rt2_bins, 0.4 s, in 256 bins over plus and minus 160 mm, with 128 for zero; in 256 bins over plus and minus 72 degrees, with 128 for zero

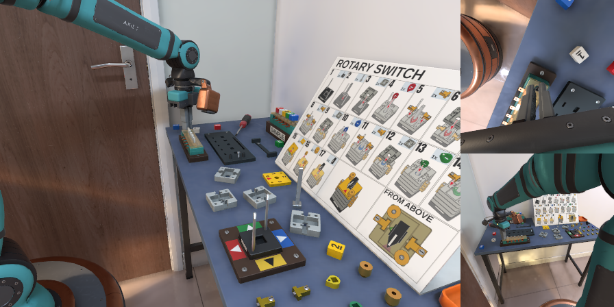R 510 369 836, 0 1 -100, 69 73 1, 7. Camera 488 -516 1119, 17 90 -40, 98 -19 0

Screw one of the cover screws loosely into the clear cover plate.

0 128 128 128 127 128 48 254
